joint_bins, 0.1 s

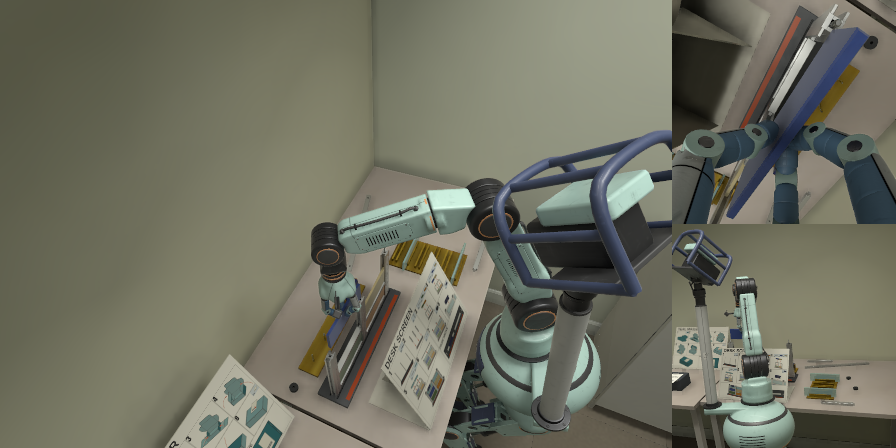R joints -19 11 86 -1 77 31, 431 151 313, -8 2 -100, 97 -21 -8, 4, tips 0 -13 146, 6 6 144, -6 6 144. Torso joints 224. Base. Camera 213 721 1266, 24 -65 -72, -96 -27 -8

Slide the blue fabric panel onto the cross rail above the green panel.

128 128 130 128 125 127 0 128 128 128 128 128 128 128 128 128 128 128 128 128
